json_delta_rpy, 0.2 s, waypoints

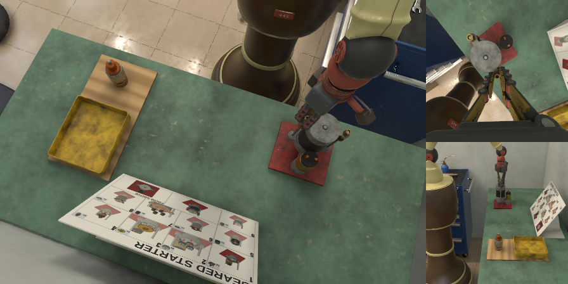R 559 99 1053, 0 0 -100, 81 -59 0, 14. Base. Camera 871 -75 1741, -27 -5 -96, -23 97 1

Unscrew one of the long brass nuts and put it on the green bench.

{"arm": {"position": {"x": -0.4, "y": -0.5, "z": -0.1}, "rotation": {"roll": 0.0, "pitch": 0.0, "yaw": 0.2}, "grip": 0.00}, "base": {"forward": 0.5, "left": 0.0, "turn_left": 0.0}}
